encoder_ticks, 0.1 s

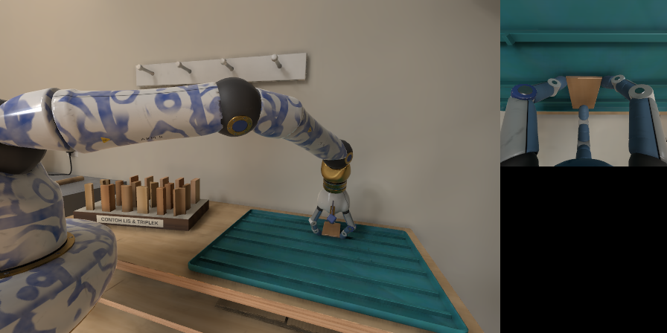R joints 60 76 44 48 -33 50 -94, 609 -440 26, 38 0 -93, 46 87 19, 59, tips 0 -37 146, 32 19 146, -32 19 147. Torso joints 590. Base. Camera -142 -452 314, 93 34 -15, 35 -94 3
2732,2907,2545,2593,1677,2618,978,59,0,-37,146,32,19,146,-32,19,147,590,0,0,2048

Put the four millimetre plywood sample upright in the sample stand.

2732,2908,2545,2593,1676,2617,978,55,0,-35,146,30,17,146,-30,17,147,590,0,0,2048
